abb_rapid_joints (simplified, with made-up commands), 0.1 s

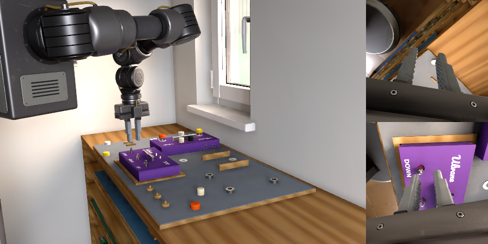R joints 95 4 -110 107 -70 -1 -63, 433 -43 102, 0 0 -100, 97 -26 0, 22. L joints 129 51 -127 118 -75 19 70, 450 375 263, 0 0 -100, 99 14 0, 30. Torso joints 760. Base. Camera -427 -1005 420, 74 64 -21, 64 -76 -4
T_ROB_R: MoveAbsJ [95.1,4.5,-110.0,107.1,-70.0,-0.6,-63.4], v10, fine, tool0;
T_ROB_R: g_MoveTo 21.5;
T_ROB_L: MoveAbsJ [129.3,50.9,-126.8,118.5,-74.7,18.6,70.4], v10, fine, tool0;
T_ROB_L: g_MoveTo 29.8;
Set_torso [759.7];
Set_base [0.0,0.0,0.0];

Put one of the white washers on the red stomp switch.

T_ROB_R: MoveAbsJ [95.3,4.0,-109.9,105.5,-69.9,0.2,-64.5], v80, fine, tool0;
T_ROB_R: g_MoveTo 43.5;
T_ROB_L: MoveAbsJ [129.2,50.9,-126.8,118.4,-74.7,18.6,70.4], v10, fine, tool0;
Set_base [0.1,0.0,0.0];
